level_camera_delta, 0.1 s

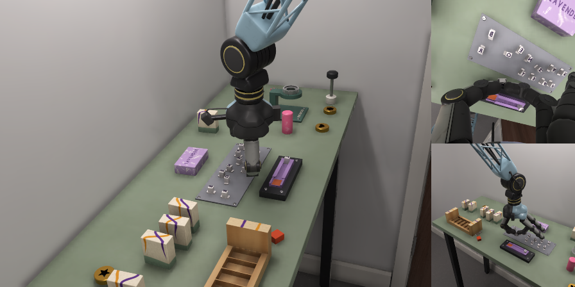R 44 552 897, 0 100 10, -2 -10 100, 5, tips 0 -16 158, 30 126 156, 0 12 160, -30 126 156. Camera 606, -3 48 88, 100 7 0

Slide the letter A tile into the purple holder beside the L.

R513498489499550500495t500503498i500501500m500493497r500501500
